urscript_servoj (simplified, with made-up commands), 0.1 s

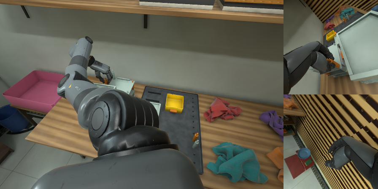R joints -29 54 46 118 76 -79 -9, 380 -562 336, 0 3 -100, 100 6 0, 28, tips 17 24 124, 25 69 125, 6 68 125, -13 41 67. L joints -45 52 73 47 95 -95 -95, -45 763 205, 5 1 -100, -99 17 -5, 8, tips 17 -35 123, 25 -60 124, 6 -58 124, -14 -43 56. Torso joints 752. Base. Head 80 45. Camera 64 80 749, 12 69 -71, 99 -17 0
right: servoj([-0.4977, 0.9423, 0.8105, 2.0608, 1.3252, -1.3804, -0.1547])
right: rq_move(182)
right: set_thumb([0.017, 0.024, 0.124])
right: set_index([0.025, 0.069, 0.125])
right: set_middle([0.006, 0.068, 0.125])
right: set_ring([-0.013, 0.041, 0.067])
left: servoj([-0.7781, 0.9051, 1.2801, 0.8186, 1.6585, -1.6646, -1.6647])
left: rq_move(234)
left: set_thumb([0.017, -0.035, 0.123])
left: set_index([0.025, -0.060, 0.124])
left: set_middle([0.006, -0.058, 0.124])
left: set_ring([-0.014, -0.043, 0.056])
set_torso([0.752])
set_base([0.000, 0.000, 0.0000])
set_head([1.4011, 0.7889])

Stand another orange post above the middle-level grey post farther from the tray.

right: set_thumb([0.017, 0.024, 0.123])
right: set_ring([-0.013, 0.041, 0.066])
left: servoj([-0.7698, 0.9060, 1.2729, 0.8058, 1.6536, -1.6589, -1.6754])
left: rq_move(255)
left: set_thumb([0.020, -0.059, 0.112])
left: set_index([0.024, -0.045, 0.118])
left: set_middle([0.006, -0.046, 0.118])
left: set_ring([-0.013, -0.043, 0.056])
set_base([0.000, 0.000, 0.0001])
